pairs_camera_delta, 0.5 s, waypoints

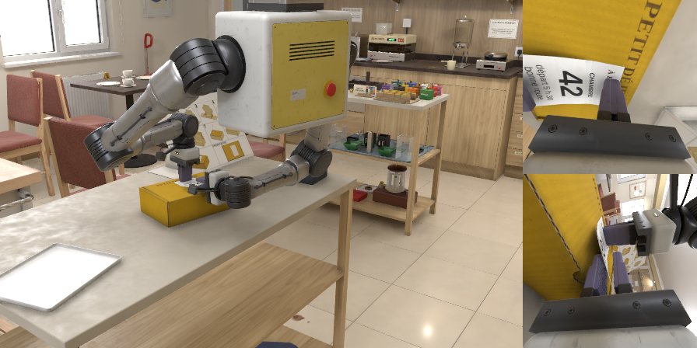R -180 28 1691, -65 -16 74, -5 -97 -25, 13. L -245 10 1765, -1 95 32, -65 -25 72, 0. Base. Camera 665, 0 -95 -32

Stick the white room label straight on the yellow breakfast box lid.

R: position x=+33 y=+23 z=-32 rotation rx=-1.0 ry=+0.7 rz=-0.8 | L: position x=+0 y=+3 z=+1 rotation rx=-0.1 ry=-0.1 rz=+0.0 | base forward=+0 left=+0 turn_left=+0.0
